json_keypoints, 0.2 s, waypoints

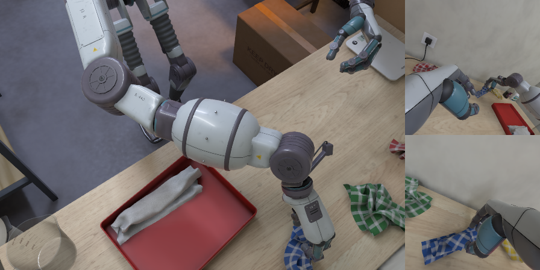R 1029 -139 923, 0 0 -100, 98 -20 0, 39, tips 21 28 153, 30 88 155, 6 88 154. L 752 205 1073, 7 -91 -41, -100 -7 0, 24, tips 22 -36 153, 30 -80 154, 6 -80 154. Base. Camera 1067 -472 1790, -41 29 -87, 58 81 0
{"right": {"points": [1029.4, -138.7, 1043.5, 1000.3, -132.7, 923.5, 1058.4, -144.9, 923.5], "thumb": [21.3, 28.2, 152.9], "index": [29.6, 87.8, 154.7], "middle": [6.0, 88.1, 154.3]}, "left": {"points": [744.0, 314.4, 1122.3, 729.9, 203.7, 1072.9, 774.1, 206.9, 1073.1], "thumb": [21.5, -35.5, 153.3], "index": [29.8, -80.3, 154.4], "middle": [5.9, -80.1, 154.4]}, "base": [0.0, 0.0, 0.000]}

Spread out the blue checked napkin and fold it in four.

{"right": {"points": [1029.5, -136.5, 1023.4, 1000.6, -130.5, 903.4, 1058.6, -142.6, 903.4], "thumb": [21.5, 28.5, 152.9], "index": [29.6, 87.5, 154.7], "middle": [6.0, 87.3, 154.3]}, "left": {"points": [744.4, 314.3, 1121.9, 730.2, 203.6, 1072.5, 774.3, 206.7, 1072.7], "thumb": [21.4, -36.0, 153.8], "index": [30.0, -79.9, 154.5], "middle": [5.9, -80.2, 154.3]}, "base": [0.1, 0.0, 0.000]}
